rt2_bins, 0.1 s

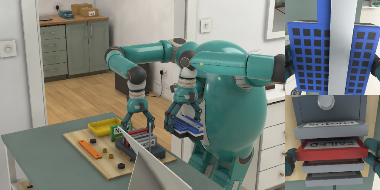R 413 27 99, -2 -1 -100, -100 1 1, 94, tips 0 -58 146, 12 53 147, -12 53 147. L 370 269 202, 6 -1 -100, -100 2 -6, 95, tips 0 58 146, 12 -54 147, -12 -54 147. Base. Camera 1219 1401 797, -49 -81 -32, -86 52 0

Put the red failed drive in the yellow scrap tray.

0 128 128 140 128 128 128 96 128 128 128 128 128 128 128 128 128 128 128 128 128 128 128 92 128 128 128 128 128 128 128 128 128 128 128 128
